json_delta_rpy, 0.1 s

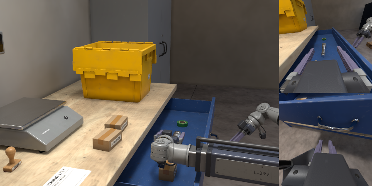R 503 -21 32, 17 74 -65, 85 -44 -29, 20. L 527 287 154, 70 -70 -14, -71 -70 0, 80. Camera -443 971 673, 84 -46 -28, -48 -88 -1

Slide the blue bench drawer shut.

{"right": {"position": {"x": 10.6, "y": 11.8, "z": 0.4}}, "left": {"position": {"x": -0.1, "y": 0.6, "z": 16.1}, "rotation": {"roll": -3.0, "pitch": -2.5, "yaw": 0.0}}}
